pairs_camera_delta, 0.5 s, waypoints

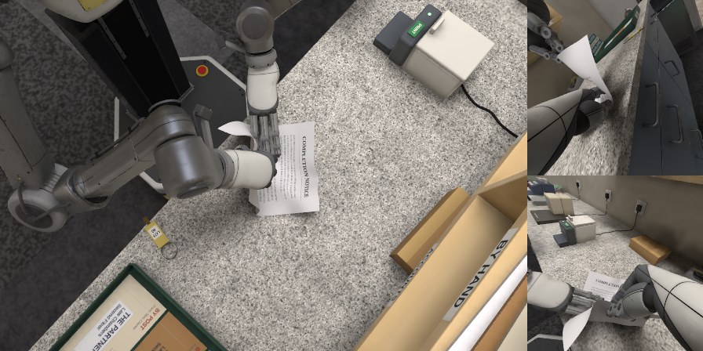R -24 -39 850, -9 -18 98, 97 21 13, 0, tips 18 46 135, 19 58 137, 7 48 68, -11 47 60. L 7 -140 1025, 21 32 92, 4 -95 31, 41, tips 30 -103 102, 29 -155 104, 4 -166 110, -19 -156 106. Camera 953, -1 -23 -97

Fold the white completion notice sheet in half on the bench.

R: position x=+0 y=+0 z=+0 grip=+1 thumb thumb_x=+1 thumb_y=+15 thumb_z=-6 index index_x=+1 index_y=-18 index_z=-6 middle middle_x=+0 middle_y=+0 middle_z=+0 ring ring_x=+0 ring_y=+0 ring_z=+0 | L: position x=+1 y=-4 z=+10 rotation rx=+0.1 ry=+0.0 rz=+0.0 grip=-1 thumb thumb_x=+0 thumb_y=-1 thumb_z=-1 index index_x=+0 index_y=-1 index_z=+0 middle middle_x=+1 middle_y=+1 middle_z=+1 ring ring_x=+0 ring_y=+0 ring_z=+0
